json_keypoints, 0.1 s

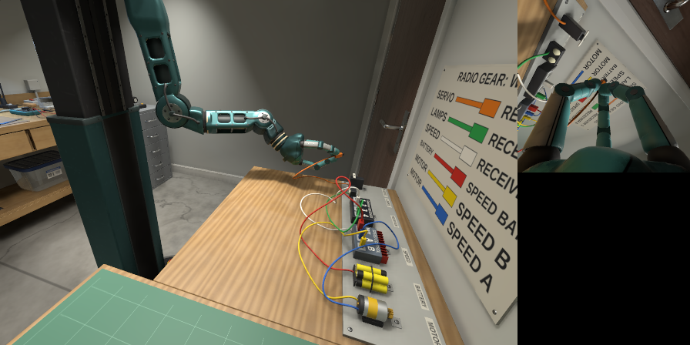R 591 54 117, 99 -13 1, 2 20 98, 2, tips 0 -13 153, 0 0 147, -12 7 153. Base. Camera 457 -636 353, -12 90 -42, 99 15 5
{"arm": {"points": [472.2, 69.9, 116.4, 591.0, 51.8, 106.7, 591.4, 56.1, 127.9], "thumb": [0.0, -13.1, 152.5], "index": [-0.2, -0.1, 146.9], "middle": [-12.2, 7.0, 152.7]}, "base": [0.0, 0.0, 0.000]}

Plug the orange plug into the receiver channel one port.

{"arm": {"points": [468.1, 36.5, 133.0, 587.1, 35.0, 114.5, 588.1, 45.9, 131.2], "thumb": [0.0, -5.1, 148.5], "index": [2.8, 1.9, 148.4], "middle": [-2.2, 1.5, 147.2]}}
